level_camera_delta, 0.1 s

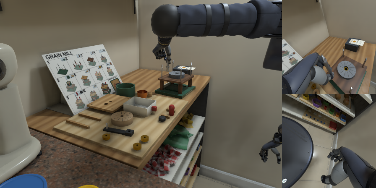R 780 820 1004, 24 93 -28, -60 37 70, 60, tips 15 9 125, 21 84 126, 4 85 125, -12 85 122, -28 87 109. L 139 217 1073, 33 92 20, 46 3 -89, 0, tips 16 -35 124, 17 -57 125, 6 -45 63, -10 -43 56, -22 -42 51. Camera 1308, 0 35 94, 100 1 0

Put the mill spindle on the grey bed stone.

R500500500500500500499t500500500i500499500m500499500r500500500l500500500 L536486531501500501499t502487496i502514495m500500500r500501500l501500500
